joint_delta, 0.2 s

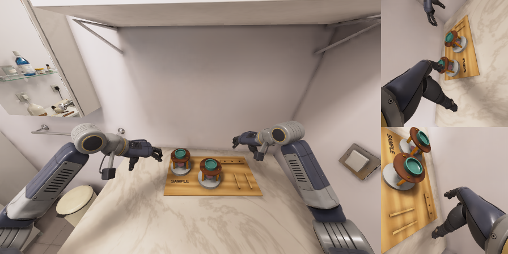R joints 39 60 -43 91 48 -87 -27, 591 -228 190, 26 -22 -94, 71 70 3, 96, tips 15 -12 123, 24 104 125, 6 106 125, -10 40 66, -21 39 59. L joints 61 69 -59 110 79 -83 -26, 478 211 206, 26 12 -96, -50 87 -3, 96, tips 15 12 123, 23 -106 124, 6 -106 125, -10 -40 66, -21 -39 60. Torso joints 576. Base. Camera 123 6 609, 85 5 -53, 6 -100 0

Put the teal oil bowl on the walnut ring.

done
